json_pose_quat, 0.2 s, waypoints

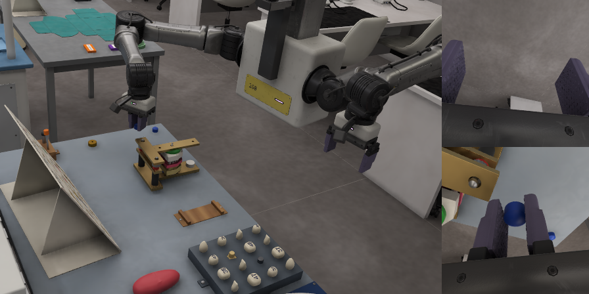R 482 -186 147, 0 1 -100, 38 -92 0, 21. L 333 474 346, 0 0 -100, 0 -100 0, 94. Base. Camera 1303 960 948, -62 -58 -52, -73 67 13
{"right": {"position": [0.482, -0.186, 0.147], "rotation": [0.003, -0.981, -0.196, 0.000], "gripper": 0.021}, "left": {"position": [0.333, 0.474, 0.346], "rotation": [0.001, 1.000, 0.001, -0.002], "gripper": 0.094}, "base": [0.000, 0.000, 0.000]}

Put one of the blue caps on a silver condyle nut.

{"right": {"position": [0.489, -0.152, 0.156], "rotation": [0.003, -0.966, -0.260, -0.001], "gripper": 0.000}}
